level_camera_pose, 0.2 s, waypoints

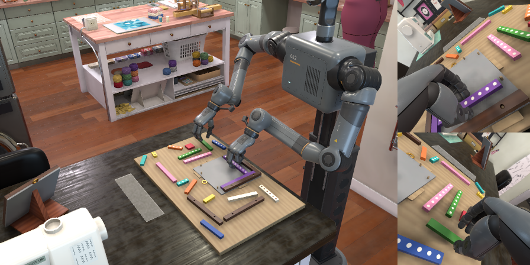R 3 939 1502, -3 100 -2, -86 -3 -51, 24, tips 17 27 124, 25 67 125, 6 67 124, -13 40 66. L 136 956 1313, -3 100 -2, 82 4 58, 21, tips 16 -28 124, 25 -64 125, 6 -65 125, -13 -42 58. Base. Camera 997, -1 52 85, 100 2 0
R501735626497600498414497449024t500500500i500500500m500500500r500500500 L534739578497600498582504558021t500500500i500500500m500500500r500500500 B500500500

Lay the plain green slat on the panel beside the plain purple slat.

R501735626497600498414497449025i500501500m500500501 L534739578506600505581492558025t501501500i501497500m500498500r500501505
